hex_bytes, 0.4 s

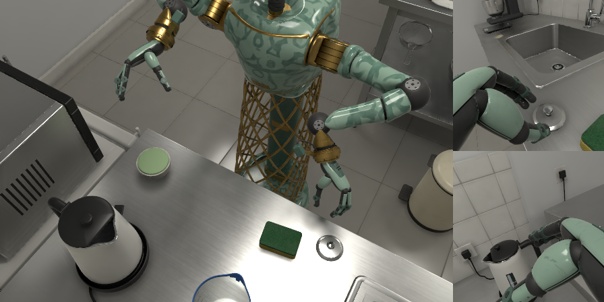R -205 637 599, 17 47 -87, -98 -3 -21, 81, tips 13 -10 103, 18 89 104, 3 90 105. L 198 887 437, -32 82 -48, -80 5 60, 32, tips 13 -17 105, 18 -61 105, 3 -62 105. Camera 988, -4 82 57, 100 5 0

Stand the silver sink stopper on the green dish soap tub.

80080080080080080000080080080080080080080080080076B62D8528947EC7459BF800800800800800800800800800
